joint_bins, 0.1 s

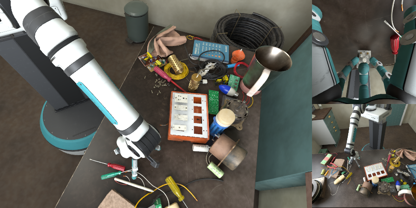R joints -24 78 54 0 69 144, 603 244 43, -32 -15 -93, -44 -85 29, 93, tips 0 -118 127, 111 -37 129, 14 19 150, 12 -17 93, -21 -7 150. Torso joints 773. Camera 821 240 723, -43 23 -87, 43 90 2

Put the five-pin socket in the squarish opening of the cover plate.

128 129 127 127 126 128 147 128 128 128 128 128 128 128 128 128 128 128 128 128 128 128 128
